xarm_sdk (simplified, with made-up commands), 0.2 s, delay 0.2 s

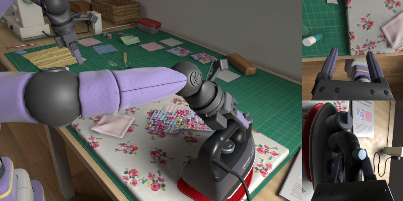R 602 -303 199, 72 -15 -67, 43 -66 61, 30. L 330 168 196, 25 4 -97, 14 -99 0, 54. Camera 260 -617 530, 34 77 -55, 93 -37 5
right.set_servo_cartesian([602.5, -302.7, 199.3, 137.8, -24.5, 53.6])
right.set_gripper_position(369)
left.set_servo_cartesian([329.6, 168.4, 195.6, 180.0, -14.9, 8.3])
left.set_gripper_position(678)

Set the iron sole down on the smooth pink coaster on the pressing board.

right.set_servo_cartesian([576.0, -270.5, 214.7, 137.6, -24.6, 53.7])
right.set_gripper_position(0)
left.set_servo_cartesian([329.7, 168.5, 195.5, 179.9, -14.9, 8.3])
